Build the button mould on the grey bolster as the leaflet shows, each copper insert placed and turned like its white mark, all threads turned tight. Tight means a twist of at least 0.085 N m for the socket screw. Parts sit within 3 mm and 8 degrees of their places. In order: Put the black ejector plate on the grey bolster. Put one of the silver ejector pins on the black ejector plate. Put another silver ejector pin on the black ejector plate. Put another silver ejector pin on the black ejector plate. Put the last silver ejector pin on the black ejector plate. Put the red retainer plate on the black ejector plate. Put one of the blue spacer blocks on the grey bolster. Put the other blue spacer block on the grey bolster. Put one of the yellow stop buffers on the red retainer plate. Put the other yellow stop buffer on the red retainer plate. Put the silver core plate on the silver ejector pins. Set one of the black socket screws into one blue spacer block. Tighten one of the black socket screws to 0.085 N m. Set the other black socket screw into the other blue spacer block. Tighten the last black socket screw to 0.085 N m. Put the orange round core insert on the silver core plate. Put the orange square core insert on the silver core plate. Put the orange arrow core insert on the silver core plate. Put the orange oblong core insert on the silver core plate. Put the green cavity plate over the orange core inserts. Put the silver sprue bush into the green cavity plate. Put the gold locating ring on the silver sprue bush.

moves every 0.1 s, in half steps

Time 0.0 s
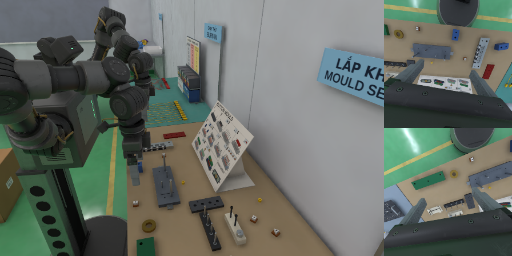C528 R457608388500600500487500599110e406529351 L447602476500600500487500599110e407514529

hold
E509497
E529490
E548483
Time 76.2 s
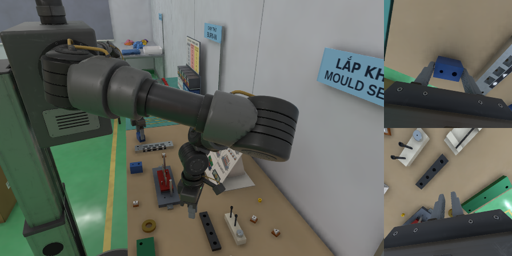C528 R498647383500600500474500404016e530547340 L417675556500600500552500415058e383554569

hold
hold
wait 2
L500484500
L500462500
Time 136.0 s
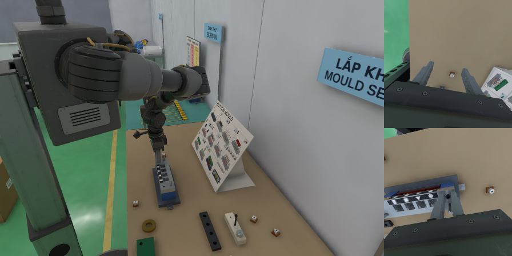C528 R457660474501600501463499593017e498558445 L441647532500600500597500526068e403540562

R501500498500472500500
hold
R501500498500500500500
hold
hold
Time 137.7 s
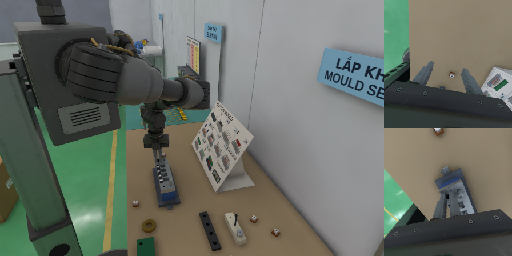C528 R456660474501600501600499493009e500567440 L441647532500600500597500526068e403540562

R500500497502618501500e499498502
R498500499502618501500e500500500
R498500499500618500500e499498502
R498500499499618502500e498506499
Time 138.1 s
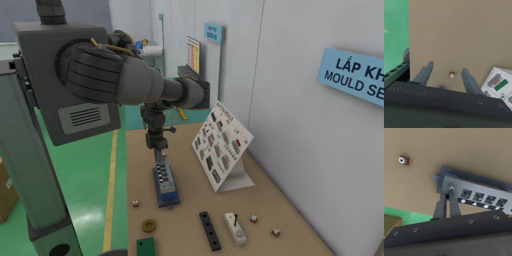C528 R456660474501600501560500420009e500567440 L441647532500600500597500526068e403540562

R498500499500616503500e500502500
R498500499502620501500e501502498
R498500499502618501500e499498502
R498500499502620501500e500500500
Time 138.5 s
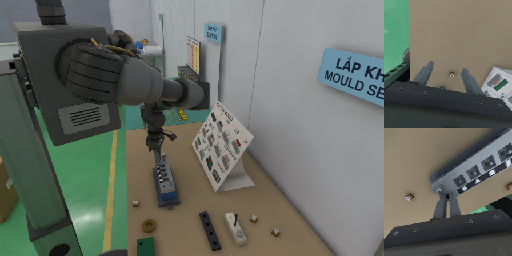C528 R456660474501600501480501402009e500567440 L441647532500600500597500526068e403540562

R498500499500620503500e500500500
R498500499500618503500e500498500
R500500497500618503500e502502497
R500500497502618501500e500500500
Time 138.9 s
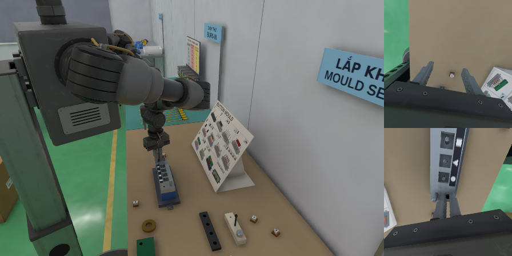C528 R456660474501600501413501451009e500567439 L441647532500600500597500526068e403540562

R498500499500620500500e500506497
R498500499499620502500e500500500
R498500499500610503500
R498500499502588501500e501512491
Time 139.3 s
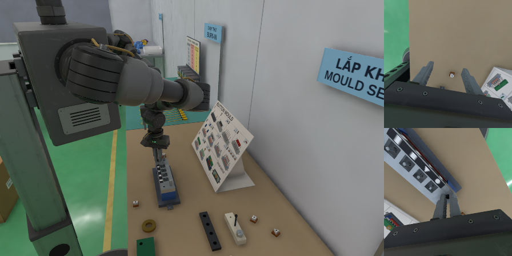C528 R456660474501600501404501530009e500568439 L441647532500600500597500526068e403540562

R498500499502560501500
R498500499500530500500
hold
hold
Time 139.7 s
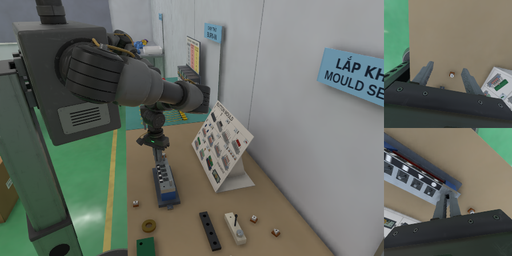C528 R456660474501600501412501548009e499570438 L441647532500600500597500526068e403540562

R500500497499498502510
R500500497499498502508
hold
hold
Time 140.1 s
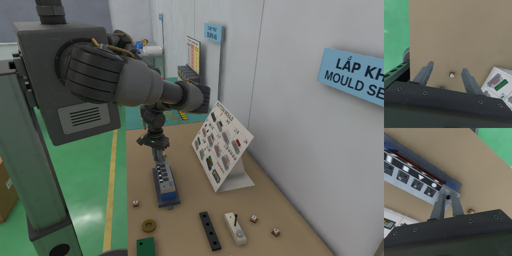C528 R456660474501600500412500548017e499570438 L441647532500600500597500526068e403540562

R502500501500494500500
R502500501500472500500
R502498501501442498500
R500498500501414498500
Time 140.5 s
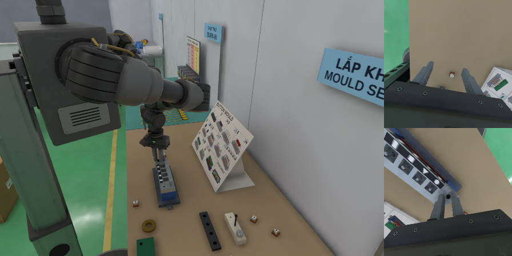C528 R456660474501600501402501521017e500569439 L441647532500600500597500526068e403540562

R498500499498394499500e500468517
R500500500498384499500
R500498500498380499500
R500498500498382499500
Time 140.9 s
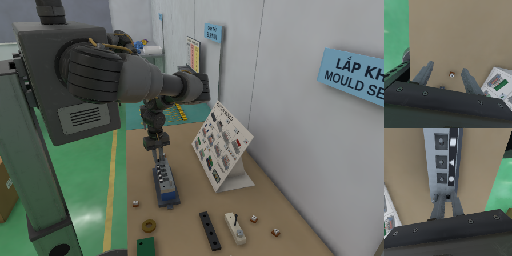C528 R456660474501600501419501441017e499562442 L441647532500600500597500526068e403540562

R500500500500382500500e499484509
R500500500500384500500e501502498
R501500498498382499500e501502498
R500500500498380499500e499498502
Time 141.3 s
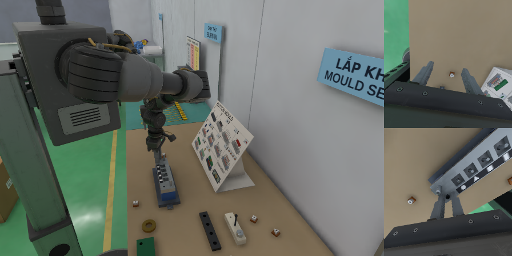C528 R457660474501600501491501400017e499560443 L441647532500600500597500526068e403540562

R500500500498382499500e501502498
R500500500498384499500e500500500
R500500500500384500500e500500500
R500498500500382500500e500498500
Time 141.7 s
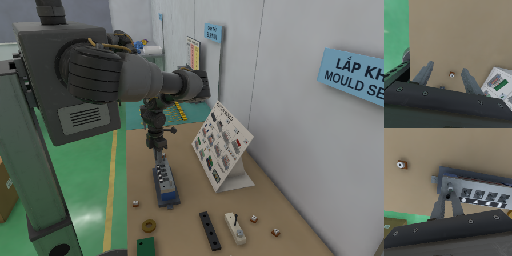C528 R456660474501600501569500428017e499560443 L441647532500600500597500526068e403540562

R500500497500382500500e500500500
R498500499500382497500e501502498
R500500500500380497500e500502500
R500500500498382499500e500500500
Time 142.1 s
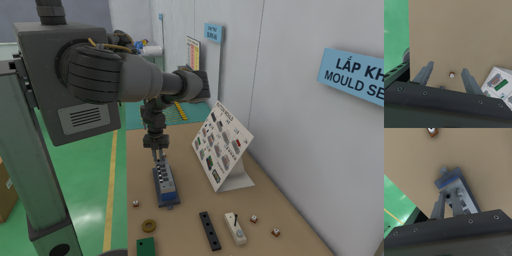C528 R456660474501600501600499505017e499560443 L441647532500600500597500526068e403540562

R500500500500382500500e501500498
R500500500500382500500e501500498
R500500500498384499500e501502498
R500500500498384499500e500500500
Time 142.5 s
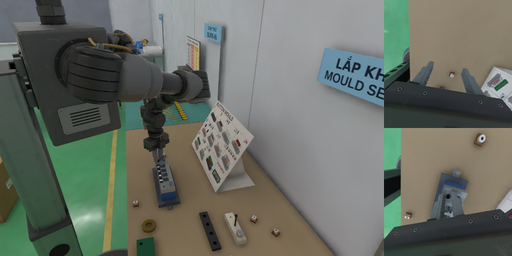C528 R456660474501600501562499578017e499560443 L441647532500600500597500526068e403540562

R500498500498382499500e502494501
R500498500498382499500e500500500
R500500500498384499500
R500500500500402500500
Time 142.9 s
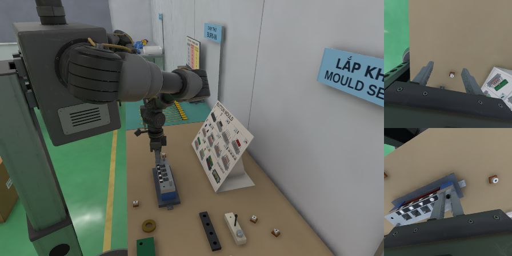C528 R456660474501600501484499599017e499560444 L441647532500600500597500526068e403540562

R500500500500422500483
R500500497500454500500
hold
hold
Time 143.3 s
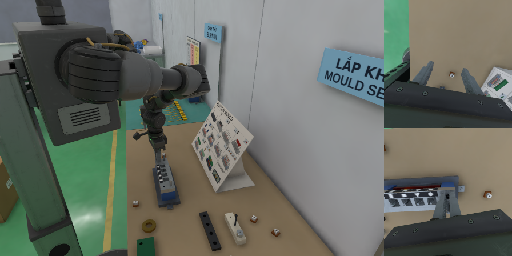C528 R456660474501600501457499590010e498556446 L441647532500600500597500526068e403540562

R501500498500506500500
R501500498500528500500
R501500498500558500500
R501500498500588500500
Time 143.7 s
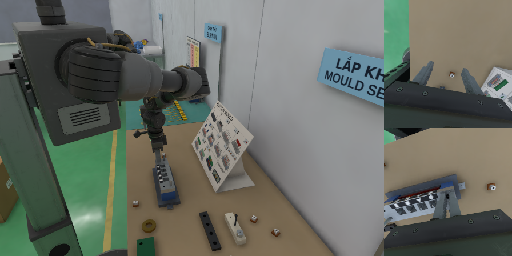C528 R456660474501600501485499599009e498558445 L441647532500600500597500526068e403540562

R501500498502606501500
R501500498502616501500
R501500498502618501500
R501500498502618501500
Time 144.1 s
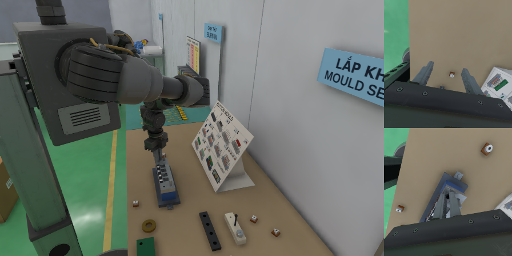C528 R456660474501600501563498578009e500565441 L441647532500600500597500526068e403540562

R501500498502618501500e503518490
R501500498502618501500e500500500
R501500498500618503500e500500500
R501500498499618502500e499498502
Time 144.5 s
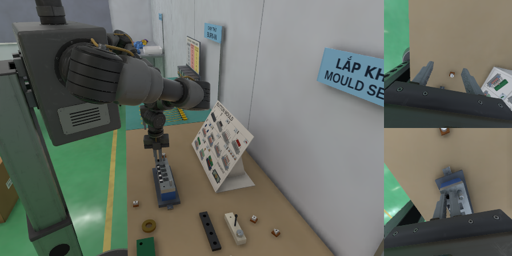C528 R456660474500600501600499503009e500567439 L441647532500600500597500526068e403540562

R500500497500618500500e499500502
R500498497500616500500e499498502
R500498497502618501500e499498502
R500500497502618501500e500500500
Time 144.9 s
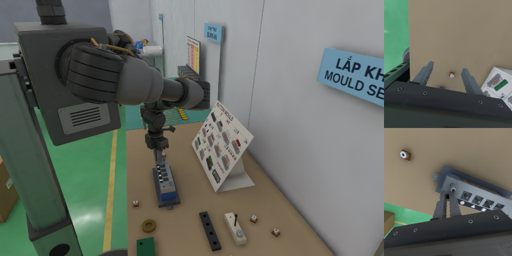C528 R456660474501600501568500427009e500567440 L441647532500600500597500526068e403540562

R500500497502618501500e500502500
R500500497500620503500e500506497
R500500497500620503500e499498502
R498500499499618502500e497502500
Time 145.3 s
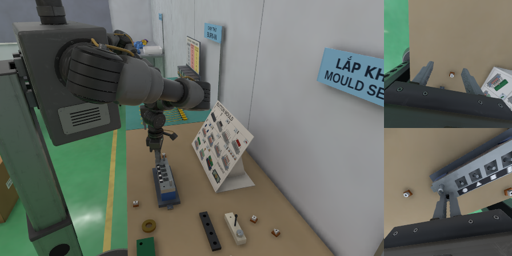C528 R456660474501600501489501401009e500567439 L441647532500600500597500526068e403540562

R498500499499618502500e499500502
R500500500502618501500e500500500
R500500500502618501500e500500500
R500500500502618501500e499498502
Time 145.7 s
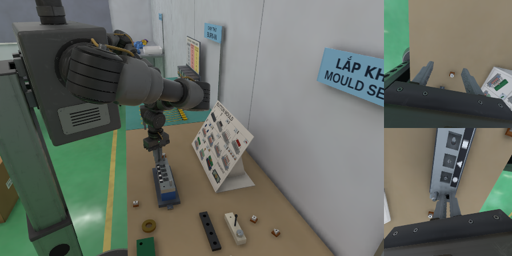C528 R456660474501600501418501443009e500568439 L441647532500600500597500526068e403540562

R500500500502620501500e500502500
R500500500500618503500e500500500
R500500500500614503500e501506496
R500500500502600501500
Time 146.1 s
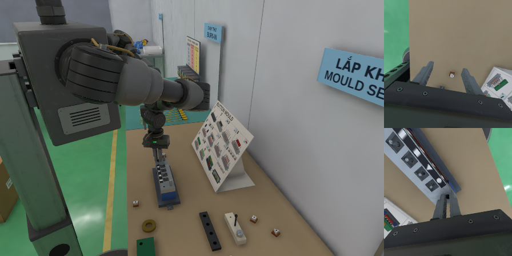C528 R456660474501600501403501522009e500568439 L441647532500600500597500526068e403540562

R500500500502578501500
R500500500500544500500
R500500500500518500500
hold
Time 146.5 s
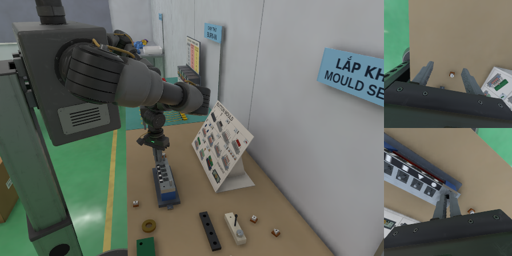C528 R456660474501600501413500549009e499571438 L441647532500600500597500526068e403540562

hold
R500500500500498500510
R500500500500498500508
hold
hold
